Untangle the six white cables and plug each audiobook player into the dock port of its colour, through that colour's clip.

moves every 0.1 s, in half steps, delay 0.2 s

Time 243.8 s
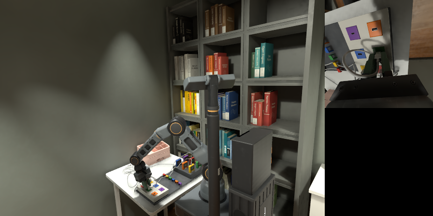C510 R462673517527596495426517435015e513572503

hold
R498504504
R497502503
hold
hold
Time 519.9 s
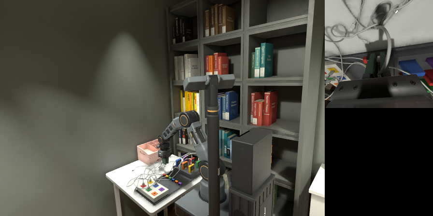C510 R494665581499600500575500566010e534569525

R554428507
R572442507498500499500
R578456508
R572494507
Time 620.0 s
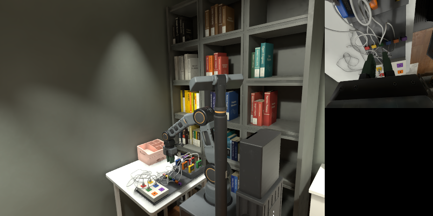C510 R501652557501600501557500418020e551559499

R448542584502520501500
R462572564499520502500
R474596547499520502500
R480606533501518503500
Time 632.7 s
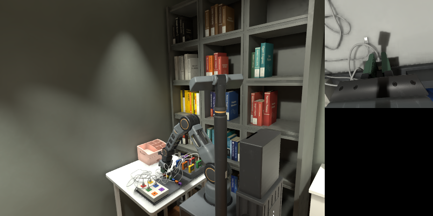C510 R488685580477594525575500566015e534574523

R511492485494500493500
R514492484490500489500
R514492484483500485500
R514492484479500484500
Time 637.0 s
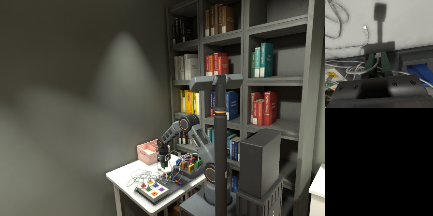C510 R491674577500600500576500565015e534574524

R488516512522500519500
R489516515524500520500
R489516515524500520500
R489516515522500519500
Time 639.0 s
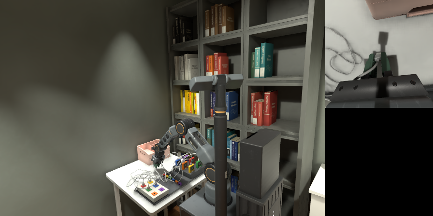C510 R474681597476593529576499566015e528582530

R498498499500486500500
R498500499500472500500
R498500499498464499500
R499500497498464499500
R497500497499464502500
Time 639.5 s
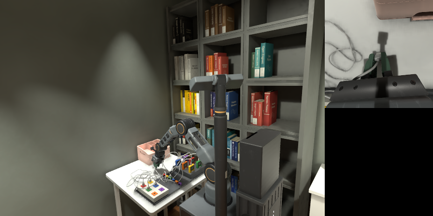C510 R473681596471593524564499577015e529583531

R497502497499462502500
R499500497500462500500
R499500497500464500500
R497500497500464500500
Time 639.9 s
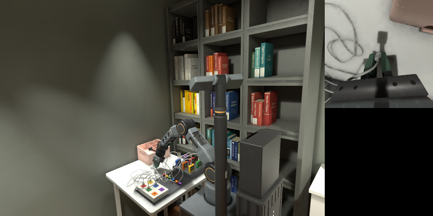C510 R473681596466593516544500590015e530583533

R497502497500462500500
R499500497501462498500
R502500496499464497500
R500500496499464497500
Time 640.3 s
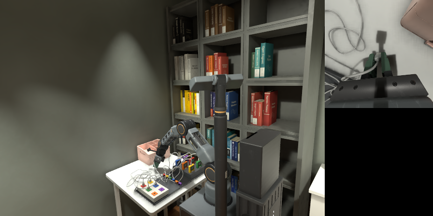C510 R473681595463593507518500598015e530585535

R500500496501464498500
R499500497501464498500
R499500497499464497500
R499500497499464497500
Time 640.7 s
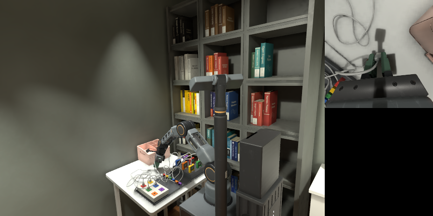C510 R473681594464593498492499600015e530587536

R500500496501464498500
R500500496501464498500
R499500497501466498500
R500500500500478500500
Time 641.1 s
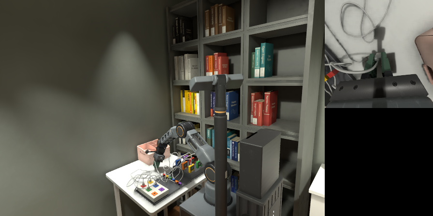C510 R473681594467594489467500594015e529590538

hold
hold
hold
hold
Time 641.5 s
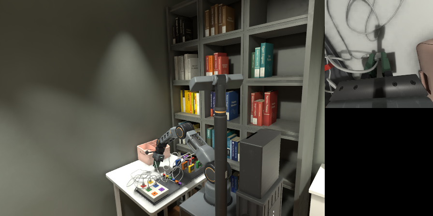C510 R473681593469594484455500589015e529592540

R499462493
R499426488500498500500
R498404486
R498410486498496499500
R494416475498488499500
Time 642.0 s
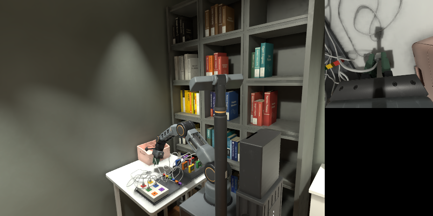C510 R473671592469594485454499589015e530588537

R493424464500478500500
R487434448500464500500
R483440437500452500500
R480444429500446500500
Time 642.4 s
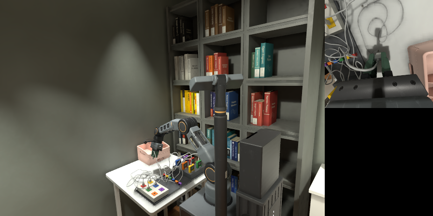C510 R471654586472594481445500583015e532580531

R479446426498446499500
R480452425498446499500
R479462422498446499500
R479474417500446500500
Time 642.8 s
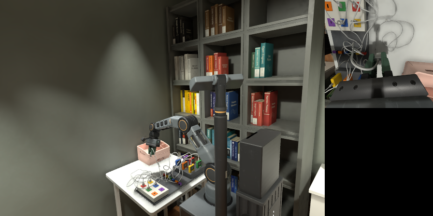C510 R467643571481594472418500557015e532576524

R478486415500446500500
R477492412500446500500
R477494412498446499500
R479494413498446499500
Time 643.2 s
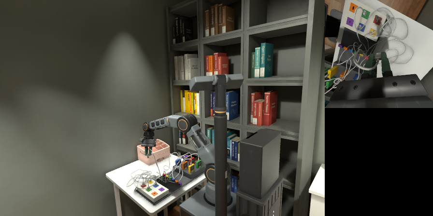C510 R463638553493594467402500520015e529573517

R483498413498446499500
R495504412500446500500
R505510412500446500500
R512514413500446500500
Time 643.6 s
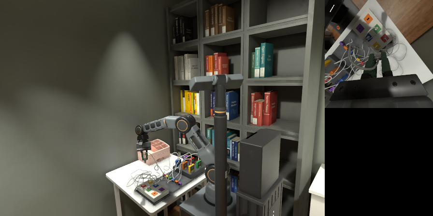C510 R459637535507594467402500481015e526571510

R515518416498446499500
R524528425498454499500
R530538435500466500500
R539550450500480500500
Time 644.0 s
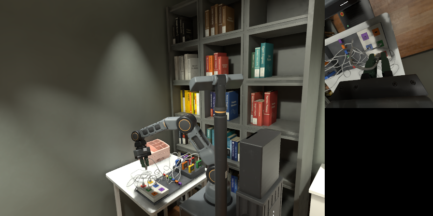C510 R462641517519594472416500445015e527568501

R542558462500490500500
R536562475
R525556485499498502500
R512552492
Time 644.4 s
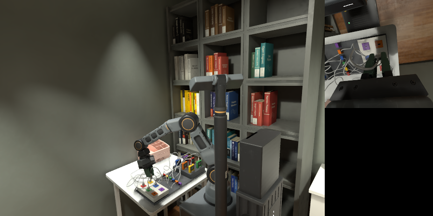C510 R470652507523594474424501435015e530566497

R503546497500500500500
R500540500
R500532500
R500522500
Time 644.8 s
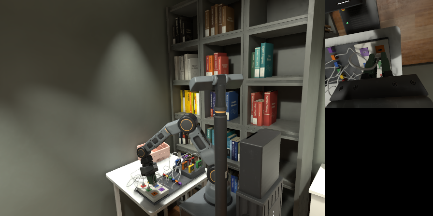C510 R472662506523594474425500434015e528567497

R500514500
hold
hold
hold
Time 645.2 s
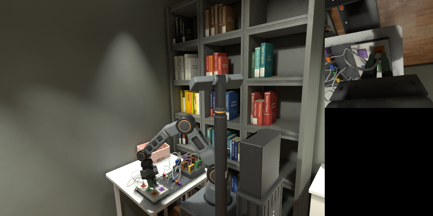C510 R472667506523594474425500434015e525568498

R499508502506500492500
R497518501511500485500
R496522500516500481500
R497520501517500483500
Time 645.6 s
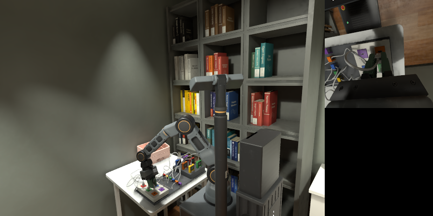C510 R472667506526594477425505434015e525569498

R500518500510500489500
R500516500
hold
hold
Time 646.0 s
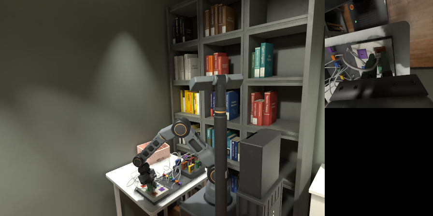C510 R472672506535592485426518435015e519572497

R500500500
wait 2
R500506500
R500510500
hold
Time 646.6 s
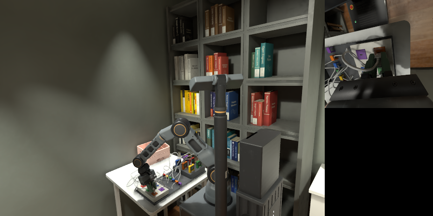C510 R472672506535592485426517435015e518573497

R500508500
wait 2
R500506500
R500504500
R499504502
R498504504
R496504505
R496504505
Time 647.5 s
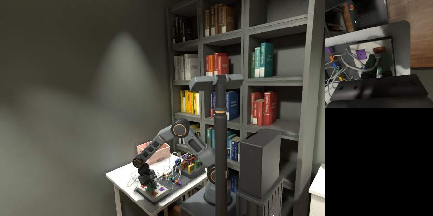C510 R472673506535592484426517435015e518573497

R496504505
R496504505
hold
hold
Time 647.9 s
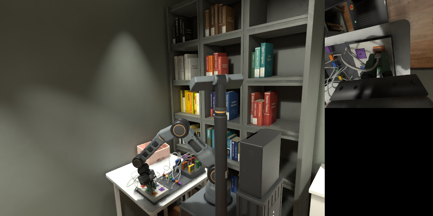C510 R471673507535592484426517435015e517574498

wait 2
R498504499
hold
R496504498501500503500
R498504499496500509500
R500506500489500515500
R502506501484502519500
R502506501485502517500
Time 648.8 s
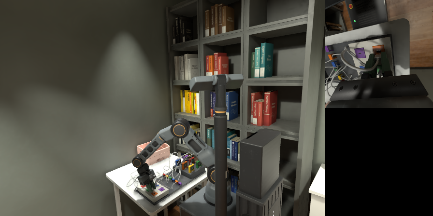C510 R470673507533593484425515435015e518573498

R500506500490500511500
hold
hold
R500504500
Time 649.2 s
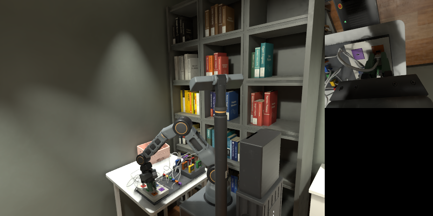C510 R471673507523594474424501435015e521572500

R502506501
hold
R504506500
R502506501
R502508501
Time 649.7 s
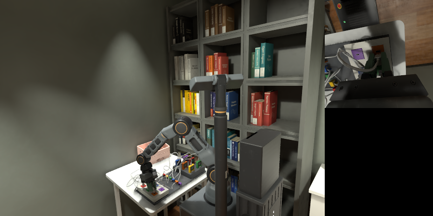C510 R471673507522594474424500435015e521571500

hold
hold
R500502500
R500496500503500499500
R499494502508500493500
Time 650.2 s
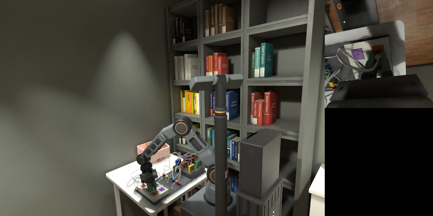C510 R471673507522594474424500435015e521571500

R499496502513500486500
R497498501515500483500
R497500501515500483500
R500504500510500489500
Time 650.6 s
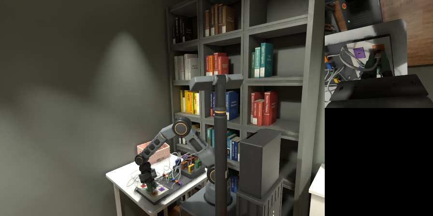C510 R470672507530593481425511435015e519573498

R500508500
R503506499
R503504497
R504504495
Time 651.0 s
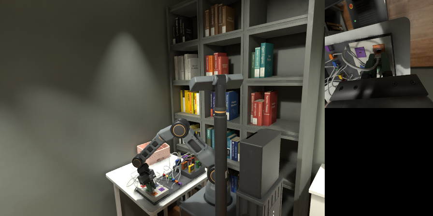C510 R470673507535593485425518436015e517574498

R504504495
R504504495
R505504494
R507504494
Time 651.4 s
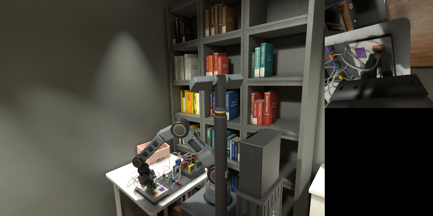C510 R471673507534593485425518436015e518573497

R507504494
hold
hold
hold
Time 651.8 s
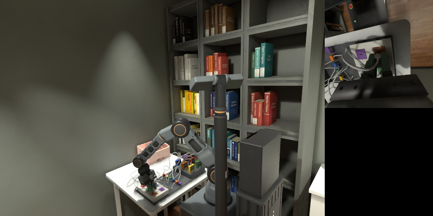C510 R472673506534593485425517436015e518573497

R499504497
hold
R496504498
R496504498497500501500
R496504498492500507500
R498506499488500516500
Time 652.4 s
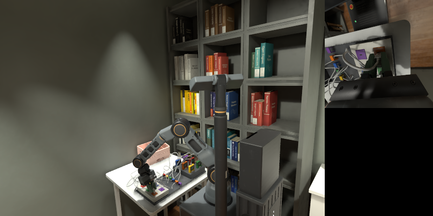C510 R471673506535593485425518436015e518573497

R502506501484500519500
R502506501485500517500
R502506501490500511500
hold
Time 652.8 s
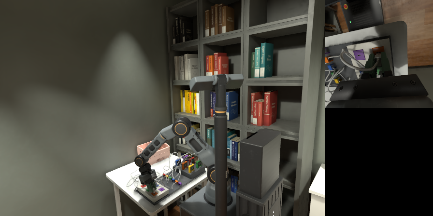C510 R471673506527594478424507435015e520572498

R500504500
hold
hold
R499504502
hold
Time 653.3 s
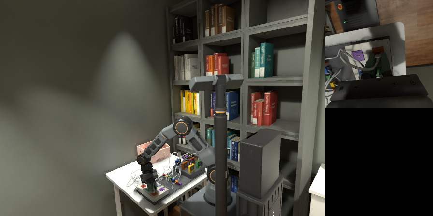C510 R471673506523594474424501435015e521571499

R500504504
hold
R501506503
R500508500
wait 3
R500506500
hold
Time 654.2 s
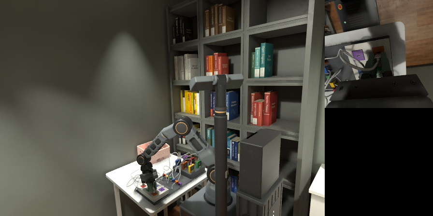C510 R471673507523594474424501435015e521571499

R499504502
hold
hold
R500504500
R503504499
hold
hold
R503504497
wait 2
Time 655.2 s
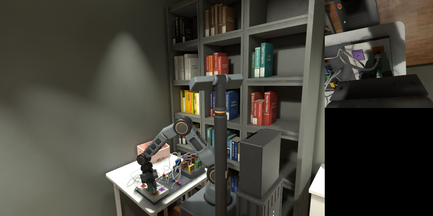C510 R471673507522594474424500435015e522571499

R500504500
R499504502
R498504504
R496504505
R496504505
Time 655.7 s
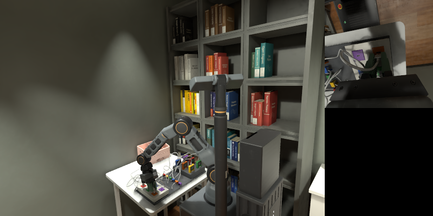C510 R471673507523594474424501435015e521571499

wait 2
R500504500
hold
R503504499
R503504497
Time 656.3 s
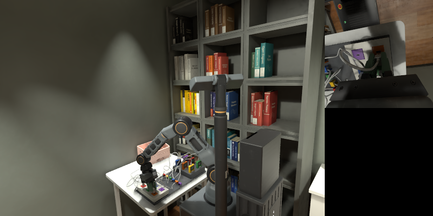C510 R471673507523594474424501435015e521571500

hold
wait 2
R502504496
R500504496
hold
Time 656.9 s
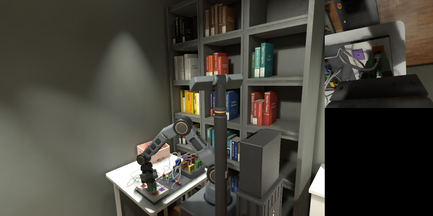C510 R471673507522594474424500435015e521571499

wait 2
R501504498
R502504501
R504504502
R505504503
hold
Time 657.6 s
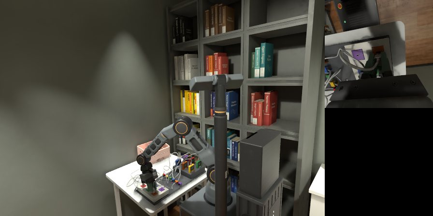C510 R471673507523594474424501435015e521571499

hold
hold
R502498501
R500494500
R497492501508500493500
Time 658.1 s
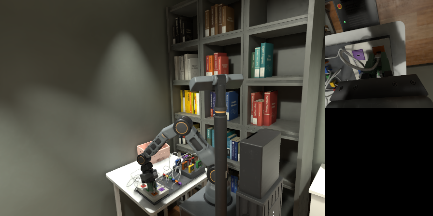C510 R472673507522594474424500435015e522571499

R497496501514500484500
R497500501516500481500
R497500501516500481500
R497502501510500487500
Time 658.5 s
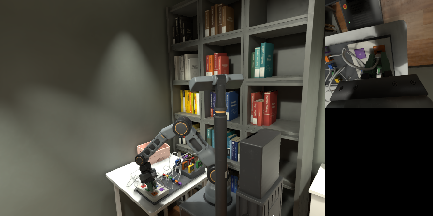C510 R471672507529594480425510435015e521572498

R500504500
R502506501
R500506500
hold
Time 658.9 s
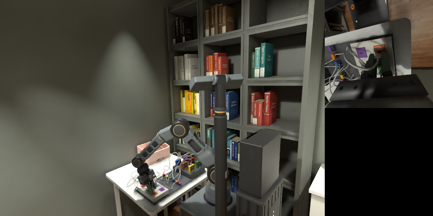C510 R471673507536592486426519436015e517574497

hold
R501504498
R502504496
R504504495
R505504494
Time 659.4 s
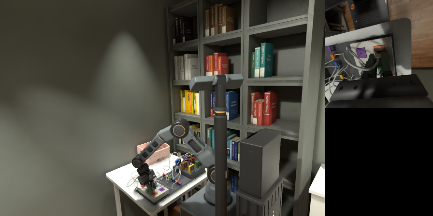C510 R471673507536592486426519436015e517574497

R505504494
R505504494
R504504495
R504504495
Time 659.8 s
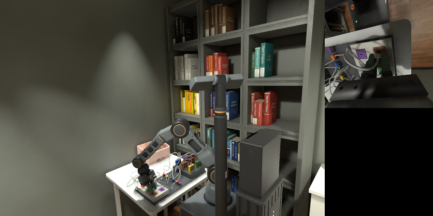C510 R472673506536592486426519436015e518573497

hold
hold
hold
R501502498
